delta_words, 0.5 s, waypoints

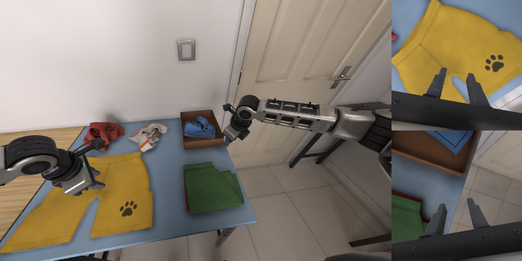R 153 420 399, -4 97 24, 76 -13 63, 41. L -323 407 211, -4 97 26, 63 22 -75, 40. Base. Head -10 42. Camera 1330, 0 67 74, 100 0 0

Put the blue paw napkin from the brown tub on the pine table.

R left 61 down 16 away 109 tipnear 2 cw 29 tipleft 8 L right 0 B500500500
